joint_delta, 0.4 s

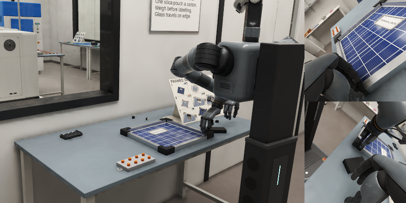R joints 71 90 -121 98 -25 44 54, 393 -323 75, 0 0 -100, -9 100 0, 39, tips 17 19 124, 26 75 125, 6 74 125, -13 40 66. L joints 80 1 -102 88 91 -98 -156, 348 -72 39, 0 0 -100, 16 -99 0, 18, tips 16 -27 124, 25 -61 125, 6 -61 124, -14 -43 56. Torso joints 729. Base. Camera -882 1161 620, 80 -55 -24, -56 -83 4

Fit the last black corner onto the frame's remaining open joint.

R500500500499500500500501t500500500i500500500m500500500r500500500 L496496496494496503498485t502484495i499510497m500506497r500500500 B500500500
